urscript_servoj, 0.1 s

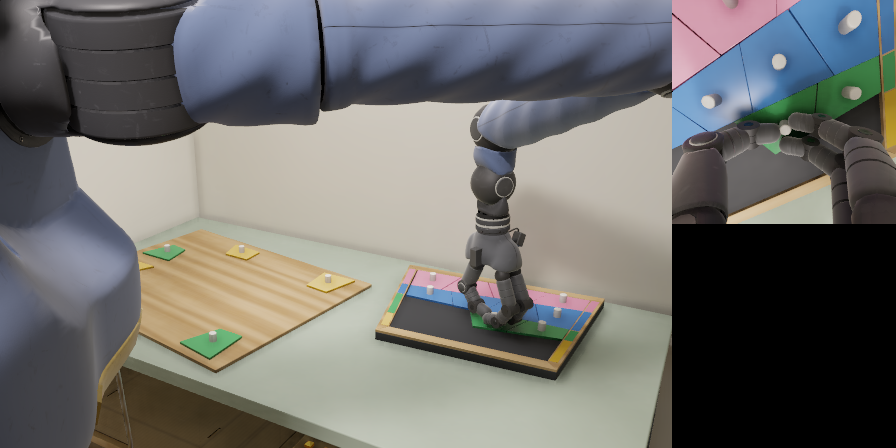R joints 100 76 -123 101 -69 -5 -105, 603 -664 24, -2 -6 -100, -77 -63 6, 2, tips 0 -15 158, 15 14 161, -15 5 158. Torso joints 760. Base. Camera -517 -470 600, 94 8 -33, 8 -100 0
servoj([1.7487, 1.3208, -2.1477, 1.7559, -1.2091, -0.0840, -1.8374])
rq_move(251)
set_thumb([0.000, -0.015, 0.158])
set_index([0.015, 0.014, 0.161])
set_middle([-0.015, 0.005, 0.158])
set_torso([0.760])
set_base([0.000, 0.000, 0.0000])

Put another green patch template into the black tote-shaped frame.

servoj([1.7496, 1.3212, -2.1467, 1.7563, -1.2120, -0.0831, -1.8365])
rq_move(235)
set_thumb([0.000, -0.022, 0.158])
set_index([0.015, 0.021, 0.161])
set_middle([-0.015, 0.014, 0.158])
set_base([0.000, 0.000, -0.0003])
